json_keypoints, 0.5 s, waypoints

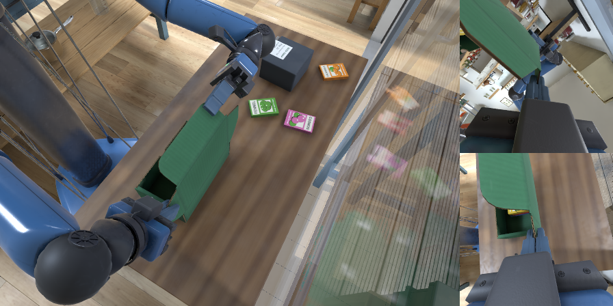R 526 -131 144, -1 61 -79, 100 0 -1, 6. L 498 72 203, 0 -100 0, 57 0 82, 2. Base. Camera 692 -229 668, -21 43 -88, 88 48 3
{"right": {"points": [526.9, -204.1, 239.1, 512.6, -131.0, 144.2, 538.9, -130.9, 143.9]}, "left": {"points": [498.1, 192.2, 202.6, 503.8, 72.2, 211.6, 491.5, 72.3, 193.8]}, "base": [0.0, 0.0, 0.000]}

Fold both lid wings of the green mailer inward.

{"right": {"points": [527.0, -204.4, 238.2, 515.5, -131.1, 143.4, 535.7, -131.1, 143.1]}, "left": {"points": [495.1, 192.6, 170.3, 490.9, 72.7, 179.8, 498.3, 72.6, 161.2]}, "base": [0.0, 0.1, 0.000]}
